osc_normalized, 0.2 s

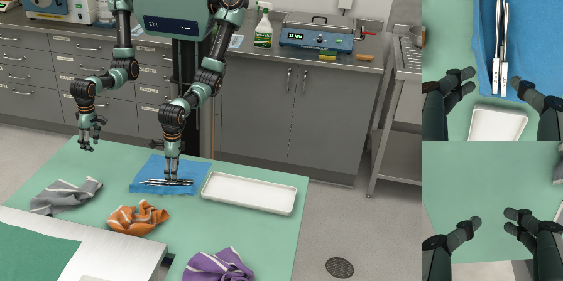R 496 -188 933, 1 0 -100, 100 0 1, 31, tips 0 -24 145, 12 24 147, -12 24 146. L 550 171 925, 0 0 -100, -98 -18 0, 49, tips 0 34 145, 12 -32 147, -12 -33 146. Base. Camera 1707 677 1884, -80 -26 -55, -31 95 1

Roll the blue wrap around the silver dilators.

[-0.001, -0.002, 0.000, 0.000, 0.000, 0.000, 0.50, 0.000, 0.000, 0.000, 0.000, 0.000, 0.000, 0.000, 0.000, 0.000, -0.030, 0.056, -0.004, -0.001, 0.015, -0.028, 0.11, 0.000, 0.000, 0.000, 0.000, 0.000, 0.000, 0.000, 0.000, 0.000, 0.000, 0.000, 0.000]
